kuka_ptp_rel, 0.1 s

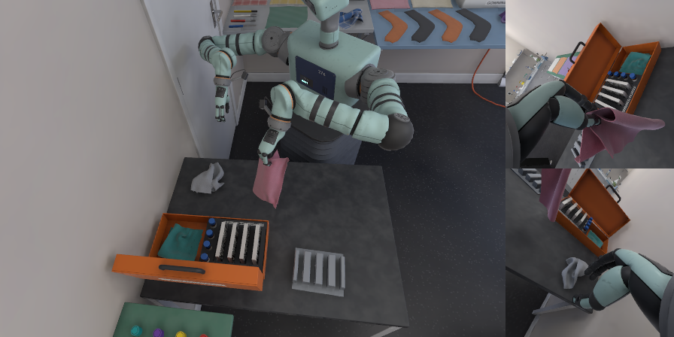R joints 56 70 -29 135 100 -98 73, 421 -178 224, 1 0 -100, 88 47 1, 36, tips 13 15 104, 18 64 105, 4 64 105. L joints 103 62 -68 110 110 -115 122, 516 152 310, 0 0 -100, -96 -26 0, 0, tips 12 -33 105, 19 -41 105, 3 -40 106. Torso joints 242. Base. Camera 885 547 1010, -37 -47 -80, -72 69 -8

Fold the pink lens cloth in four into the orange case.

R: PTP_REL {A1 0.19, A2 -0.21, A3 -0.21, A4 -0.18, A5 -0.05, A6 -0.13, A7 0.05}
R: GRIP(35.8)
L: PTP_REL {A1 -0.18, A2 0.03, A3 0.08, A4 -0.13, A5 -0.15, A6 0.13, A7 -0.24}
SET_base({forward 8.4, left -3.7, turn_left -2.06})
